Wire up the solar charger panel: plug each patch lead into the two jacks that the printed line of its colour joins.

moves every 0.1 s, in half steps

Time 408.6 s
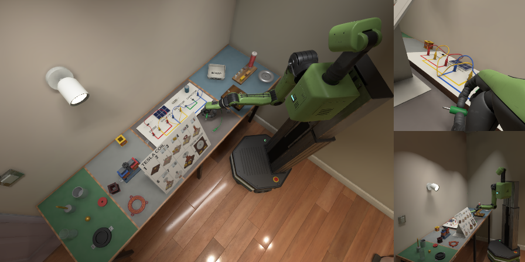C564 R519794423470592475407477527001t517535606i521556607m507545562r490542556e629763442

R474478521531480513500
R472480520531480513500
R472482520531480513500
R472482520532482511500
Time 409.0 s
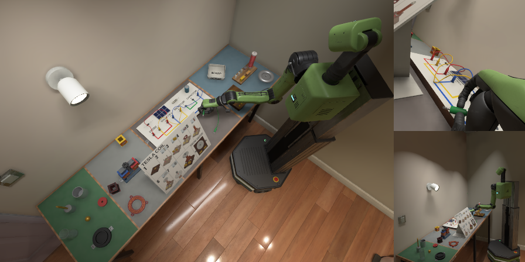C564 R513790428464593492407464506001t517535606i521556607m507545562r490542556e625762444

R471484522532482511500
R471486522533482509500
R469486523535484510500
R469488523535484510500
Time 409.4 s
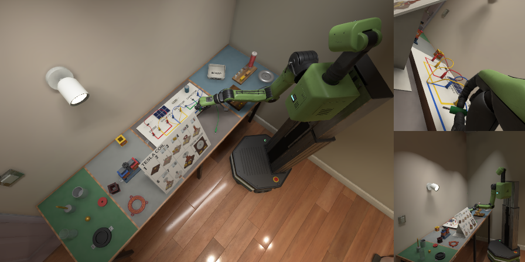C564 R507787433457590509410459485001t517535606i521556607m507545562r490542556e621762446

R469488523535484510500t503509496i499490495r500501500
R469488523535484508500
R466490524535486508500
R466492524535486508500i502492495
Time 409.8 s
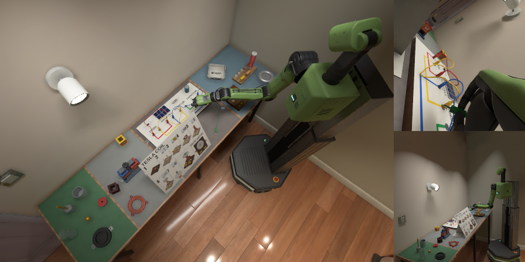C564 R500784439450583525416459465000t519535606i519556608m507545562r490543556e616761448

R466496524536486506500
R466496524537486504500
R465500526537488502500
R464504525537488502500
